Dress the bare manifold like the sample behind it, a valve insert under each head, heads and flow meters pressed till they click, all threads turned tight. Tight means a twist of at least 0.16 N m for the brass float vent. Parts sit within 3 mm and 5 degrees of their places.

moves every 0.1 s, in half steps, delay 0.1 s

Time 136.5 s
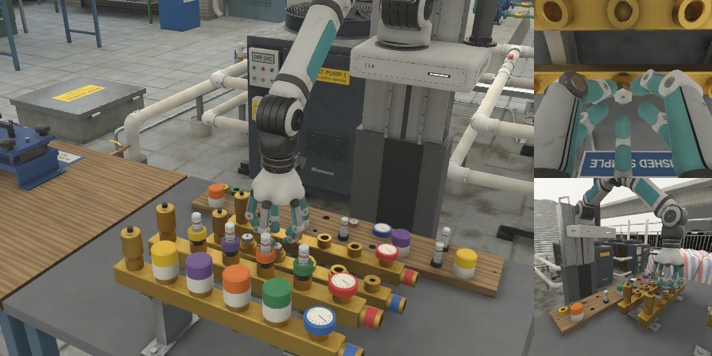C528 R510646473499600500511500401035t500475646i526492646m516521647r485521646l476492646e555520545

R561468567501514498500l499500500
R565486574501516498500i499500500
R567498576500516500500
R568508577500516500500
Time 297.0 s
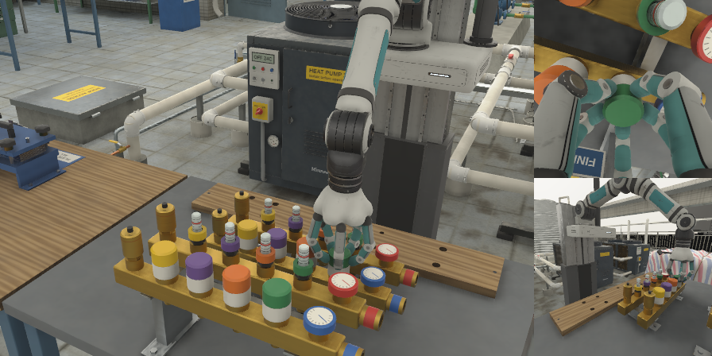C528 R538651454500600500543500410035t500475646i524493645m515521646r485521646l476492646e567531534

hold
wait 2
R498498503t500519490i476507486m485479485r515479486l524508486
Rt500503498i495501498m497496498r503496498l505501498
Rt500499500i500500501m500500501r500500501l500500501
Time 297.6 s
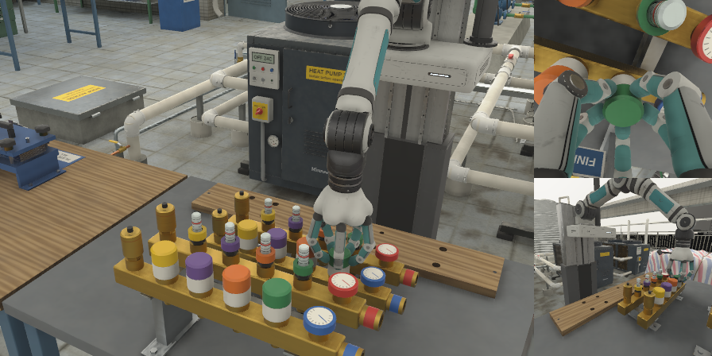C528 R538651454500600500543500410035t500475646i524493646m515521646r485521646l476492646e567530534

Ri500499500m500500499r499500500l499500500
Rt500499500i500500499m500500499
Ri500500499m500500499r500500499l500500499
Rt500496499i503499499m501502499r498502499l497499499
R501494503t500492500i507497500m504505500r496506500l493497500
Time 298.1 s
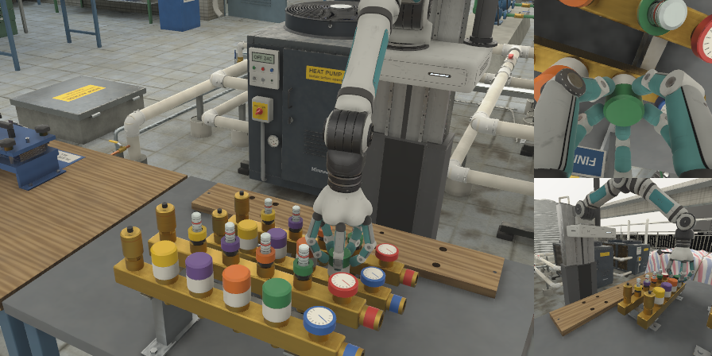C528 R538651454500600500543500410041t500472646i527492646m517524646r483523646l473492646e567530534

R501474503t500494500i508497500m504506500r495506500l493497500
R499450504i504498501m503504501r497504501l496498501
R496428517500502500500t500499500m501501500r499501500
R490416535500504500500
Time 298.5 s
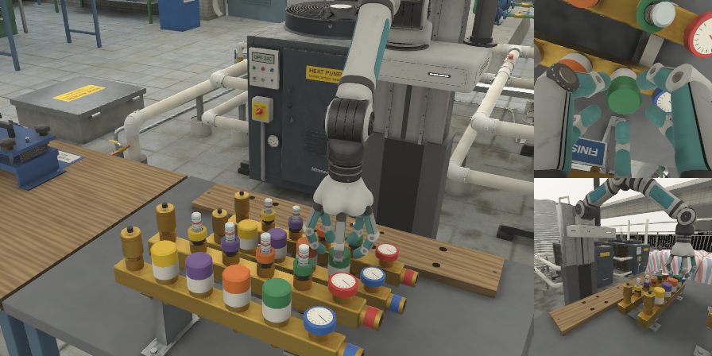C528 R538642455500600500543500410054t500466646i533489646m521529647r479529647l467489646e568524537

R483418556500506500500r501499500
R477432574500508500500
R476448588501510498500
R474458594501510498500
